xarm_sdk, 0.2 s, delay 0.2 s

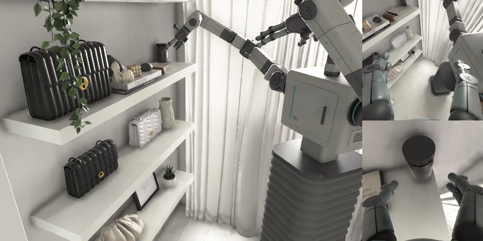R 420 -834 1493, 42 -56 -71, -80 -60 0, 102, tips 0 -60 146, 12 59 147, -12 59 147. L 352 82 1624, -9 -82 -56, -98 16 -8, 126, tips 0 75 145, 12 -74 147, -12 -74 147. Camera 970 807 1731, -32 -86 -39, -94 35 -1
right.set_servo_cartesian([419.7, -834.3, 1493.0, -179.6, -44.8, -53.5])
right.set_gripper_position(688)
right.move_thumb(0.0, -60.3, 145.9)
right.move_index(11.5, 58.9, 146.5)
right.move_middle(-11.5, 58.9, 146.5)
left.set_servo_cartesian([352.3, 82.3, 1624.3, -171.8, -55.4, -106.2])
left.set_gripper_position(850)
left.move_thumb(0.0, 75.2, 145.4)
left.move_index(11.5, -74.1, 146.5)
left.move_middle(-11.5, -74.1, 146.5)

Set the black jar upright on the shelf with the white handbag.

right.set_servo_cartesian([449.7, -869.9, 1476.3, -180.2, -45.0, -53.0])
right.set_gripper_position(568)
right.move_thumb(0.0, -50.2, 145.0)
right.move_index(11.5, 50.2, 146.5)
right.move_middle(-11.5, 50.2, 146.5)
left.set_servo_cartesian([353.0, 81.8, 1624.2, -171.7, -55.5, -106.3])
